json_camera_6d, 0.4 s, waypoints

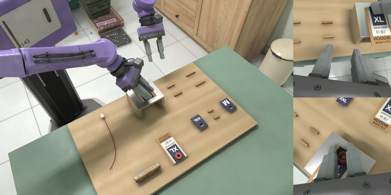R 5 -18 775, 66 57 50, -24 78 -57, 20. L 37 -158 853, 22 95 24, -96 25 -13, 37. Camera 1568, -5 -59 -80
{"right": {"position": [0.005, -0.018, 0.775], "rotation": [0.716, -0.258, -0.649, -0.238, 0.783, -0.574], "gripper": 0.020}, "left": {"position": [0.037, -0.158, 0.853], "rotation": [0.183, 0.206, -0.961, -0.959, 0.252, -0.128], "gripper": 0.037}}

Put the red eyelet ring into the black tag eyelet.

{"right": {"position": [0.005, -0.017, 0.776], "rotation": [0.716, -0.259, -0.649, -0.238, 0.783, -0.575], "gripper": 0.035}, "left": {"position": [0.038, -0.158, 0.853], "rotation": [0.184, 0.209, -0.960, -0.959, 0.253, -0.128], "gripper": 0.037}}
